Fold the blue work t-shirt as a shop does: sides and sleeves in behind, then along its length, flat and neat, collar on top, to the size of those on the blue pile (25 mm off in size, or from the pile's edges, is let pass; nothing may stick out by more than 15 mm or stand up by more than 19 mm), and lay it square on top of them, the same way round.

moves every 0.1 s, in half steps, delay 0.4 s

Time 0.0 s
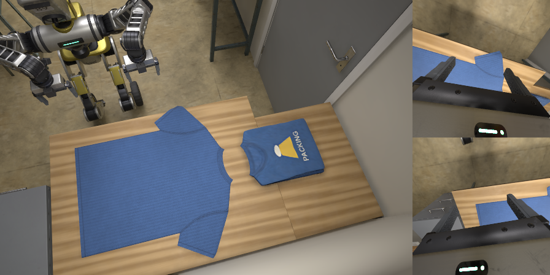C567 R354744396500600500594500533110e291703429 L439736420500600500594500533110e435707487

hold
B500500502
B500500508
B500500517
B500500525
L501500502 B500500533
B500500540
R503500501 B500500547
L503500501 B500500554
B500500560
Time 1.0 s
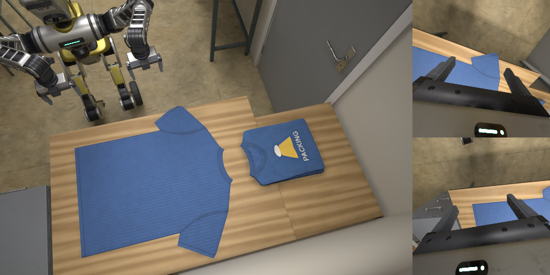C567 R360744397500600500592500538110e297703426 L444737426500600500592500538110e436707495

L501500502 B500500566
B500500570
B500500574
B500500577
R501500502 B500500580
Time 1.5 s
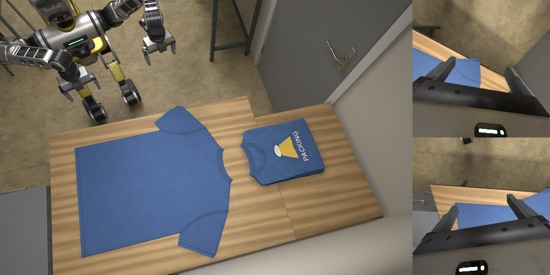C567 R380745404500600500584500554110e311703422 L457737448500600500584500554110e437707512

B500500582
B500500582
B500500582
B500500581
B500500579
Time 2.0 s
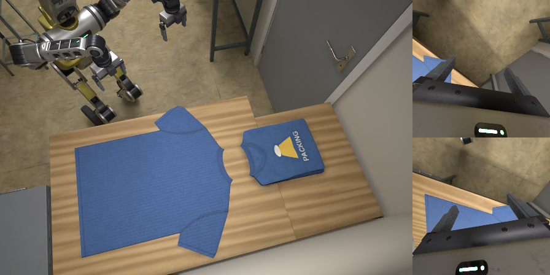C567 R407745422500600500566500576110e336703420 L469737486500600500565500576110e432707542

B500500576
B500500573
B500500569
B500500564
B500500558
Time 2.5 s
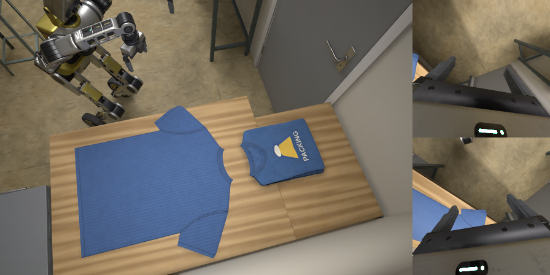C567 R432745453500600500536500593110e368703428 L469737533500600500536500593110e413707576

B500500552
R501500497 B500500545
B500500538
L501500497 B500500530
R499500498 B500500522
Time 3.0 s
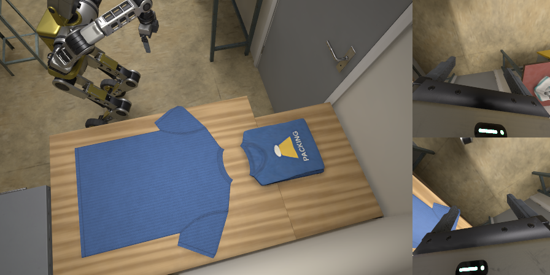C567 R442745479500600500513500599110e386703439 L459737566500600500513500599110e395707593

B500500514
L501500497 B500500507
B506500501
B518500499
B532500500
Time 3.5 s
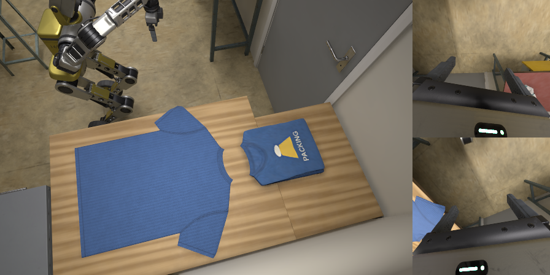C567 R445745492500600500501500600110e393703444 L451737580500600500501500600110e386707599

B544500500
B553500500
B558500500
B561500500
R500500500 B561500499
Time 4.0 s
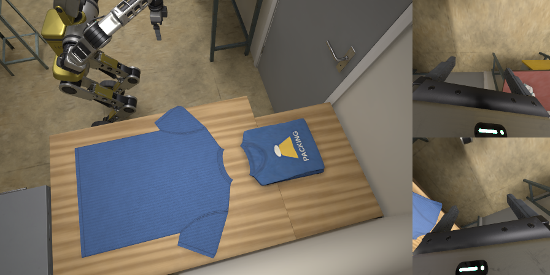C567 R455744493500600500500500600110e406703444 L460736581500600500500500600110e398707599

B557500499
B550500500
B540500500
B528500500
B515500500
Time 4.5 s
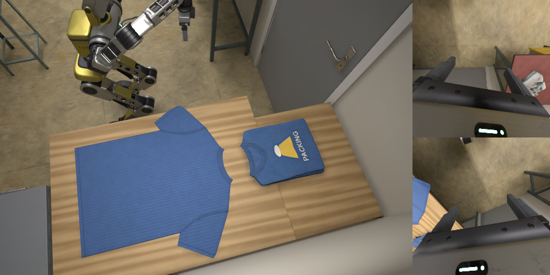C567 R487745493500600500500500600110e438703444 L493737581500600500500500600110e431707599

B504500498
B499500492
B498500484
B500500476
R501500497 B501500469
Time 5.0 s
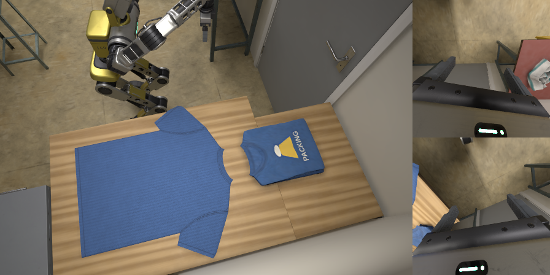C567 R504745493500600500500500600110e452703444 L510737581500600500500500600110e444707599

L502500499 B501500461
R499500498 B500500453
B500500447
L499500498 B500500441
B500500435
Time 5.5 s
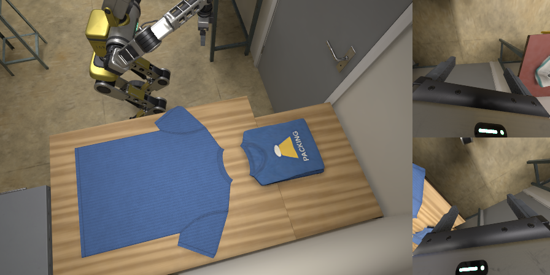C567 R502744485500600500507500600110e447703440 L514737573500600500507500600110e450707595

R499500498 B500500430
L499500498 B500500427
B500500424
B500500421
B500500419
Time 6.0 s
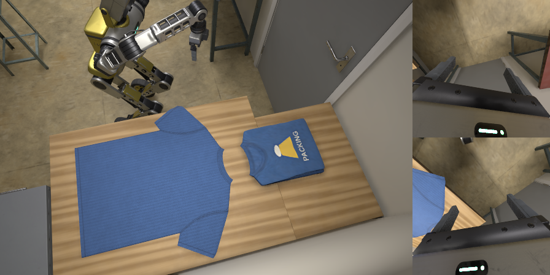C567 R493744458500600500530500595110e426703427 L525737541500600500530500595110e471707576

B500500418
B500500418
B500500419
B500500420
B500500423
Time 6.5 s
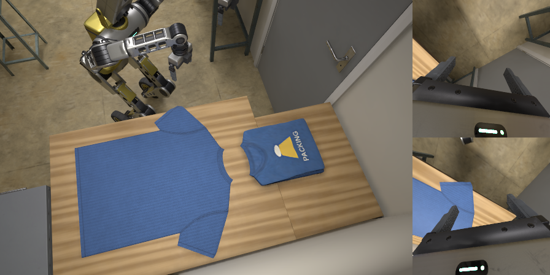C567 R473744430500600500557500582110e400703420 L529737499500600500557500582110e487707548

B500500426
B500500430
B500500435
B500500441
B500500447
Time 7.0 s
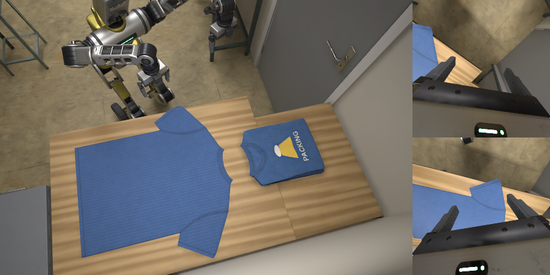C567 R449744410500600500577500563110e378703420 L521737462500600500577500563110e494707523

B500500453
B500500460
R503500501 L503500501 B500500467
B500500475
B500500484
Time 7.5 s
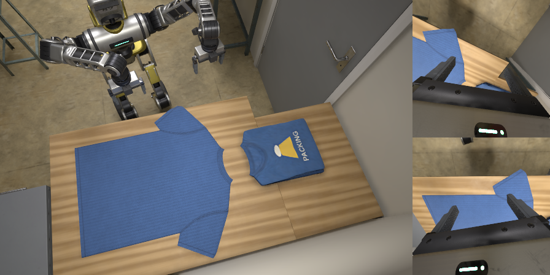C567 R421744398500600500591500541110e354703426 L504737430500600500591500541110e494707494

L501500502 B500500492
hold
hold
hold
hold
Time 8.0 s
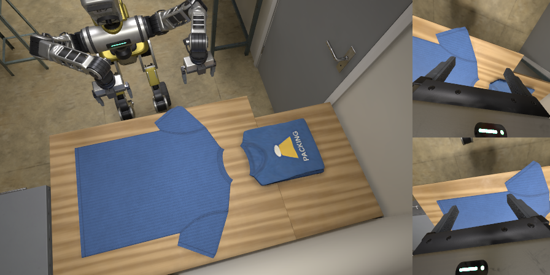C567 R411744395500600500595500532110e348703429 L496737419500600500595500532110e492707486

R497502497497508499500 L498500496497494499500
R491506493497514499497 L499502492496488500497
R487508490497518499500 L498502490493484499500
R486508489496522500500 L497502488493480499500
R484508489495524498500 L497502488491478500500
R482510488494526496497 L496502486491478500497e510506502
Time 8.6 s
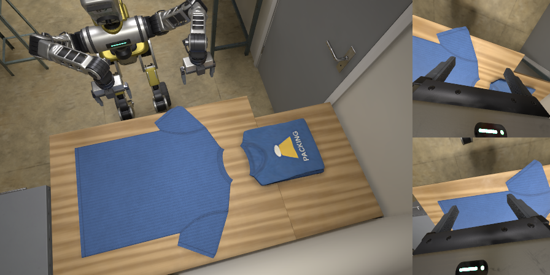C567 R410745395500600499595500530110e347703429 L496737418500600499594500534110e492707486

R481512486494528496500 L495502485489476500500e510508502
R481512486494530496497 L495504483489474500497
R481512486494532496500 L495502483489472500500
R480512485494532496500e474504496 L495502483487472501500
R478512484494534496500e472506495 L496504482486470502500
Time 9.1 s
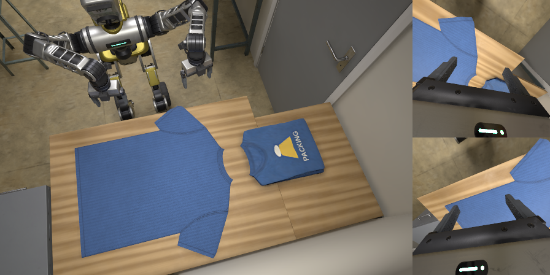C567 R406747392501600495600499509104e343702430 L495737415502600492586502550104e493708487

R478514484493534494495e472504497 L496504482486470504495
R478514484492534492500e472502501 L494502481486470504500e506504504
R477514482492536492500e471506498 L494502481486470504500e510508502
R478514484494536492500e471512493 L496504480487470506500e508508503
R478514484494534492496e470514491 L496504480485470506496e508506503
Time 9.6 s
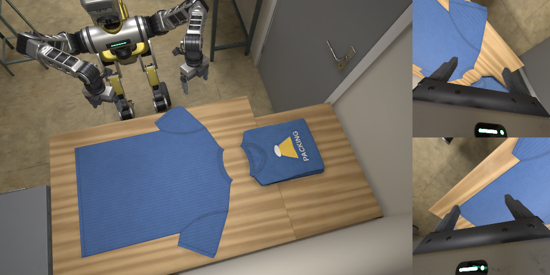C567 R400751388503599488598495479101e336702430 L494738410505598482570510571101e494707489

R478514484494534492500e474510496 L495502483485472506500e507506506
R478512485494532492500 L495502483485474506500
R478512485494530492500e478508499 L495502483485474506500
R480512485496530491496e475514493 L495502485488474507496
R481512486496528491500e479510496 L495502485488476507500e505504502
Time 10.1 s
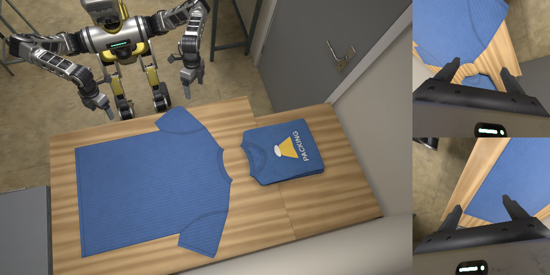C567 R394754383505598481585486449092e328705429 L493739405507595471546523586092e496709489

R484510488497526493500e483506501 L495504485488480507500e510512498
R484508489497524493500e483510496 L497504488490482507500e508510499
R486508489495522493497e482516493 L499502487492482506497
R487508490497518493500 L498502490492484506500
R491508493498514495500 L497502493493488505500
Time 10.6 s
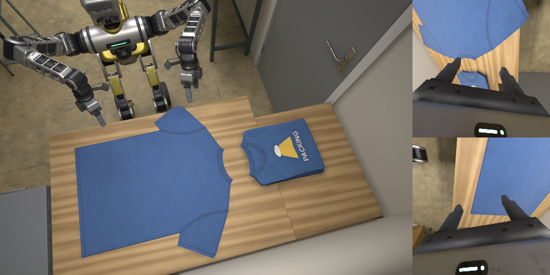C567 R388758379507596474563476426088e321707428 L491740400510591460520537590088e497710490

R494504496 L498500496495494502500
R497500499500502500500 L499500498498498501500
hold
hold
R495506498498508496500 L495508502499494503500
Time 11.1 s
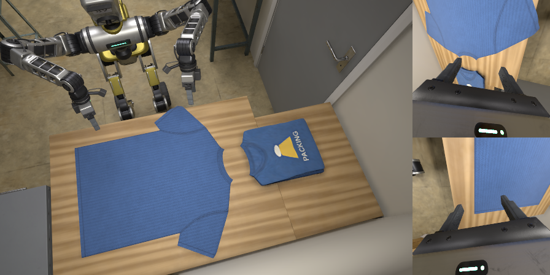C567 R385760377508595470548470417085e317710427 L490740397511589455506544589085e498711491

R489512496498516495496 L490516507496488506496
R486514493498518495500 L489520509495484509500
R485514491497520493500 L489522509495480509500
R483516490498522490500e479514496 L487526510495478509500
R483516490498522490495e477520493 L484526509494478511495e517514510
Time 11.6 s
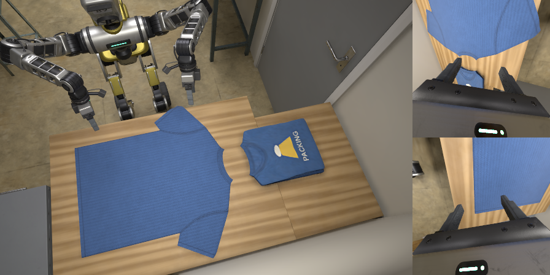C567 R384761376508595469543469415084e316710428 L490742398511588454501546589085e498711492

R483520490498524490500e478520494 L485528511493478514500e519518509
R483520490495526489497e477520497 L485532511493476514497
R480520489497528488500e477520497 L483532512493474514500
R480522489496530486497e477522497 L483534512493474514497
R480524489496530486500e476520500 L484536513494472516500e513514505
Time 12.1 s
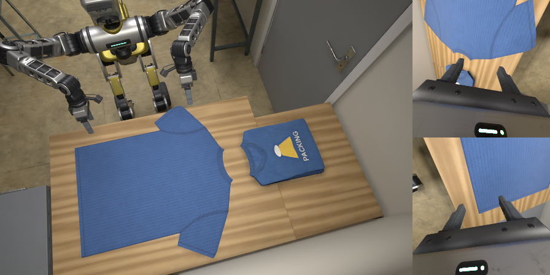C567 R380765374509593465523464409076e311714427 L486748400512587452480550584076e502713495

R480522489498530486500e476522500 L482536514495472518500e517522504
R479524487497532484500e478524499 L483538512493472518500e512518503
R479524487497532484495e478526499 L483538512492470517495
R480524489497532484500e478524499 L483538512493470518500
R483526490497532484497 L485538511493470518497
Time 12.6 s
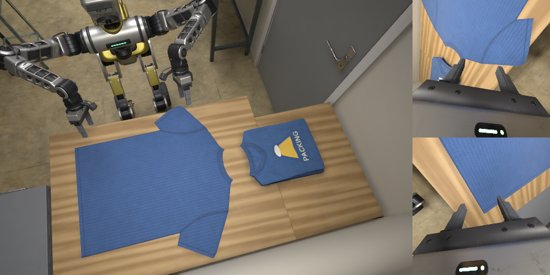C567 R375771371510591460496460408070e306718427 L482756403513585449456551574070e504715497

R483526490499532483500e480528498 L488540512495470518500e510518498
R482526488498532481500e480534498 L488538512494470520500e515526495
R484524489498530481500 L489538509494470520500e512522497
R485522491499530483496 L489536509493470518496
R485524491499530483500 L489538509495470518500
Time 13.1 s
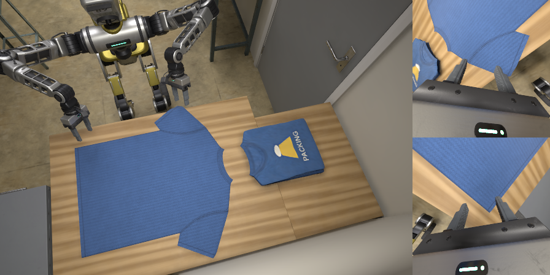C567 R369778368511588454459462417062e299727426 L477768407513583446427545552062e507719498

R487524490499530483500 L491536508495472519500
R487522490499528483500 L491534508495472519500
R490522491499526483496 L492534508495474518496
R491522493499526483500 L492532506496476515500
R491520493499524483500e490528498 L494532507496476515500
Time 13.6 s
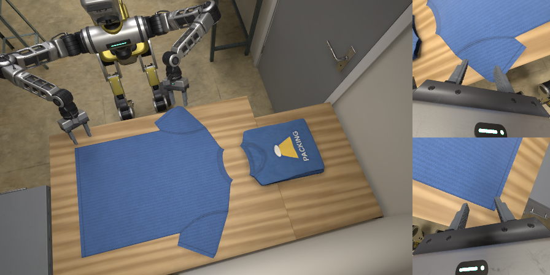C567 R365785365512586450431471433058e295732426 L474778409514583445409532526058e509723497

R491518493500522485500 L494530507496476515500e508518492
R491518493501522487500 L493528505496478515500
R496516495501520487500 L495526504496480515500
R496516495501518487497 L497522503497482512497
R496514495501518487500 L497522503499484512500
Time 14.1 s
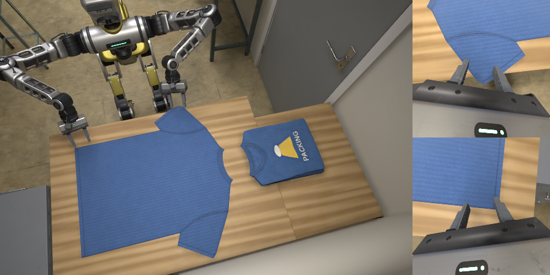C567 R362791363513584447413484453054e292738427 L472787411514582445402518502054e510727495

R494514496500516489500 L497520503498484510500
R497510497500514491500 L497518503498486510500
R497510497500512491500 L497514503497488508500
L498508501
L500504500
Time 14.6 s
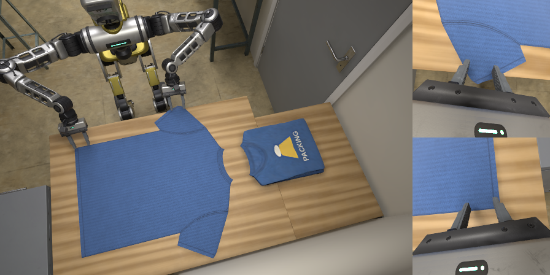C567 R360795361513583445405494468051e291740427 L471793412513582445401506485051e511730494

hold
hold
R500504500 L500502500
R498508501 L500506500
R497510499 L500510500
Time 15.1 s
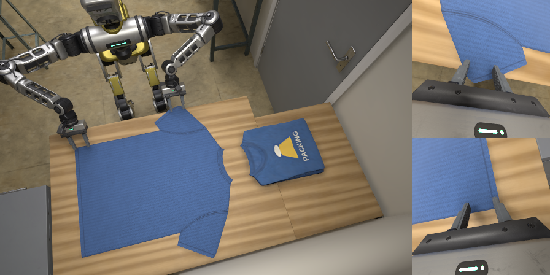C567 R360797361514582444403500476051e290742427 L470797413514582444403500477051e512732493

R497510499 L500512500501500502500
R497510499 L500510500e505516498
R497510499 L500508500e505518498
Le504512500
R498502501
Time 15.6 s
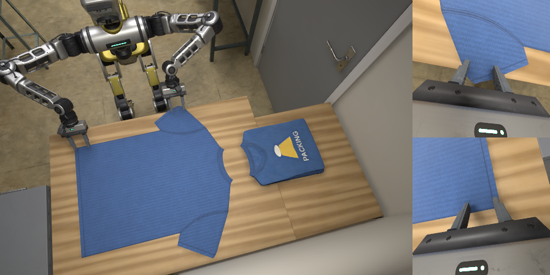C567 R359798361514582444403500476051e290742427 L471798413514582444403500477051e512732492

hold
hold
L500502500
R500502500
R500506500 L500504500
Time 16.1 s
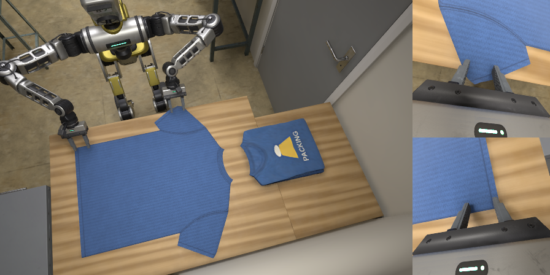C567 R359800360514582444403500476051e290743427 L470799413513582444403500477051e513735492

R500508500 L500504500
R500506500 L500504500
R500506500500502500497 L500504500
R500508500500502500509 L500504500500500500497
R500510500
L500504500
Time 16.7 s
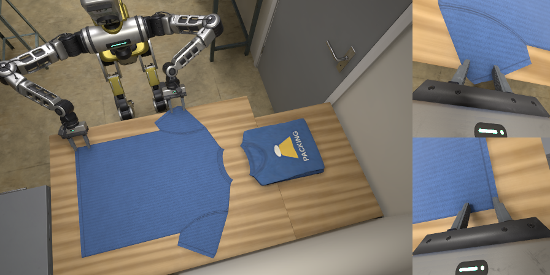C567 R359801361514582444403500476051e290743427 L470800413513582444403500477051e513735492

hold
L500504500
hold
L500506500500500500503
R500508500
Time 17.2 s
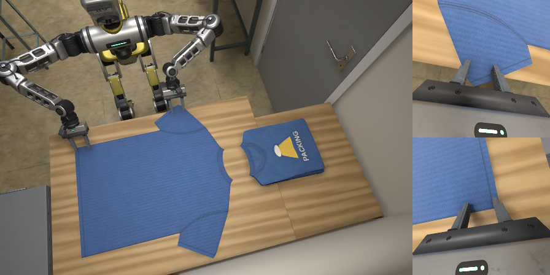C567 R359801360513581443403500477050e290743426 L470801413513582444403500477048e513736492

L500506500502500499497
hold
hold
hold
hold
R500508500503500501495 L500506500501498502497
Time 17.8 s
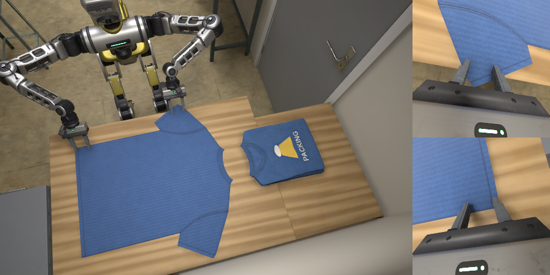C567 R359801360513581443403500477050e290743426 L470801413514582444403500477048e513736491

R503508501
R503508501503500501495 L500506500502500499495
R505510502
R505508502502500499494 L500506500503500501494
R507508501
R505508502503500501496 L503508501500500500495
